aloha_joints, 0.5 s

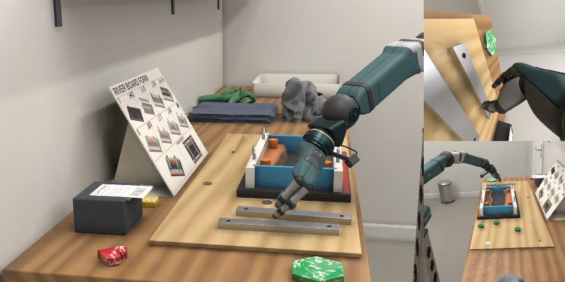R joints 39 63 50 16 -52, 688 -528 58, 0 -61 -80, 100 0 0, 25, tips 15 19 125, 15 75 126, 6 44 74. Torso joints 595. Base. Camera 1831 -449 462, -96 -18 -23, -18 98 -1
[0.678, 1.105, 0.867, 0.287, -0.902, 0.26, 0.015, 0.019, 0.125, 0.015, 0.075, 0.126, 0.006, 0.044, 0.074, 0.595, 0.000, 0.000, 0.000]

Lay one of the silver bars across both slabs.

[0.678, 1.150, 0.859, 0.257, -0.900, 0.26, 0.015, 0.019, 0.125, 0.015, 0.075, 0.126, 0.006, 0.044, 0.074, 0.595, 0.000, 0.000, 0.000]
